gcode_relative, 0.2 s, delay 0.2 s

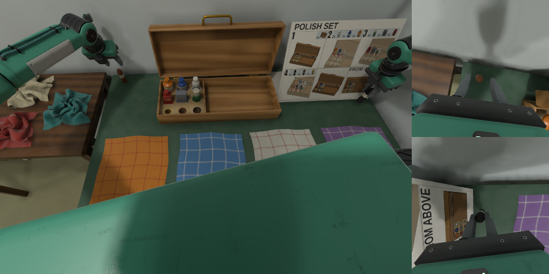R 421 -782 865, 0 -26 -97, -100 4 -1, 21. L 825 195 894, 41 -9 -91, -20 -98 0, 45. Base. Head -15 62. Camera 117 -19 1408, 45 -12 -89, -26 -97 0

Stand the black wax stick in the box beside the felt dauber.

T1 G91 G1 X0.1 Y19.0 Z32.1 A0.0 B0.0 C0.0 S0.3
